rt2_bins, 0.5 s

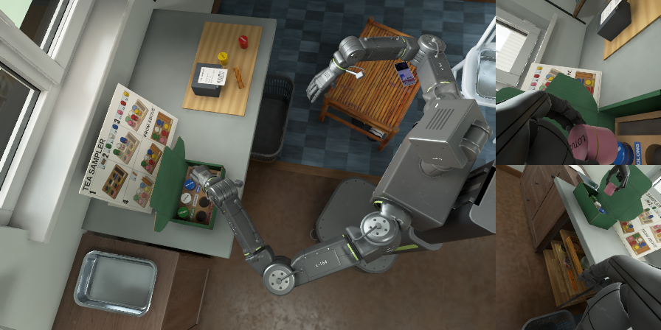R 453 -196 945, 0 0 -100, 45 89 0, 81, tips 13 -10 103, 18 89 104, 3 90 105, -11 90 102, -24 88 86. L 644 338 993, 30 25 -92, -88 45 -17, 35, tips 13 -15 104, 20 -63 105, 5 -63 105, -8 -36 47, -18 -35 43. Base. Camera 252 434 2095, 24 -20 -95, -83 -54 -10

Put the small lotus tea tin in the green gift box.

0 128 128 128 128 128 128 0 128 128 128 128 128 128 128 128 128 128 128 128 128 128 128 113 187 91 136 152 136 191 128 128 128 128 128 128 128 128 128 128 128 128 128 128 128 128 128 128
